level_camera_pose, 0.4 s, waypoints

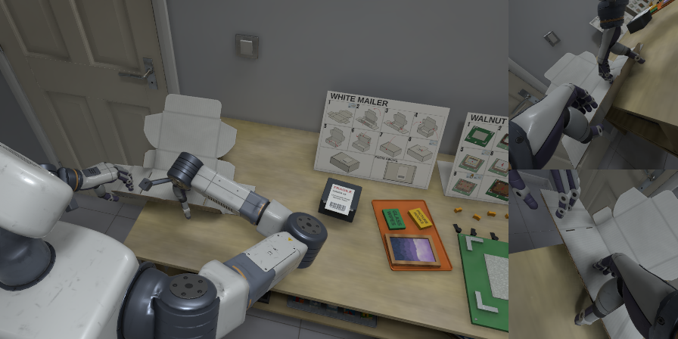R -196 872 699, 6 99 -11, -35 12 93, 96, tips 16 -14 122, 21 100 126, 4 104 123, -12 98 122, -28 97 106. L -371 840 704, 26 94 21, -73 34 -59, 34, tips 15 -22 124, 21 -71 125, 4 -71 125, -12 -72 121, -28 -74 109. Base. Camera 894, 1 72 69, 100 -2 0
R451718425506599489465512593096t500500500i500500500m500500500r500500500l500500500 L407710426526594521427534441034t500500500i500500500m500500500r500500500l500500500 B500500500

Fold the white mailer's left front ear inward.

R452721424507599484465517592096t499501501i500503499m500500502l500502499 L411711435531594512413534463034i500501500m500501500
